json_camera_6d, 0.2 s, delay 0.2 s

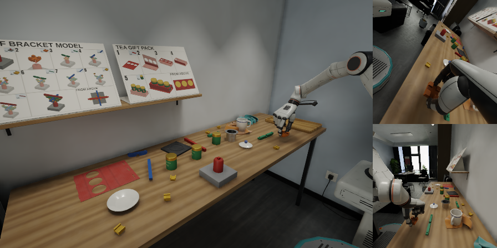R 654 57 1225, 1 94 35, -88 17 -44, 25, tips 21 34 176, 22 97 178, 9 63 89, -14 60 80, -31 60 72. Base. Camera 536, -1 -94 -34
{"arm": {"position": [0.654, 0.057, 1.225], "rotation": [0.469, 0.301, -0.830, -0.883, 0.172, -0.437], "gripper": 0.025, "thumb": [0.021, 0.034, 0.176], "index": [0.022, 0.097, 0.178], "middle": [0.009, 0.063, 0.089], "ring": [-0.014, 0.060, 0.080], "little": [-0.031, 0.060, 0.072]}, "base": [0.000, 0.000, 0.000]}

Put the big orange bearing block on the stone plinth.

{"arm": {"position": [0.648, 0.055, 1.219], "rotation": [0.469, 0.297, -0.832, -0.883, 0.171, -0.438], "gripper": 0.010, "thumb": [0.022, 0.051, 0.172], "index": [0.024, 0.080, 0.174], "middle": [0.009, 0.063, 0.090], "ring": [-0.014, 0.060, 0.080], "little": [-0.030, 0.059, 0.073]}, "base": [0.000, 0.000, 0.000]}
